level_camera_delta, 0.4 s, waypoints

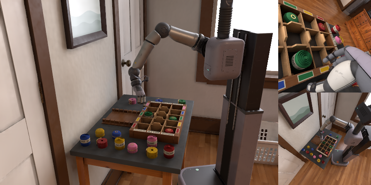R 4 574 1286, 0 100 0, 32 0 -95, 36, tips 13 5 105, 13 73 105, 5 36 61, -9 34 54. Base. Camera 679, -1 36 93, 100 2 0

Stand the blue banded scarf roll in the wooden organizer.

R432505524500569500499t500500500i500500500m500500501r500500501 B500500500
